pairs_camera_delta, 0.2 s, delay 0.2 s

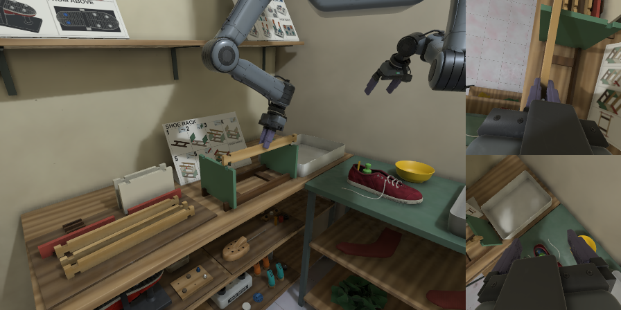R 613 -272 1073, -8 57 82, 98 -10 17, 94. L 126 -42 1032, -33 94 4, -65 -26 72, 14. Base. Camera 565, -3 -93 -37

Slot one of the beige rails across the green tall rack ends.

R: position x=+0 y=+0 z=+0 | L: position x=+1 y=+2 z=+2 rotation rx=+0.3 ry=+0.2 rz=-0.6 grip=-14 | base forward=+0 left=+0 turn_left=+0.0
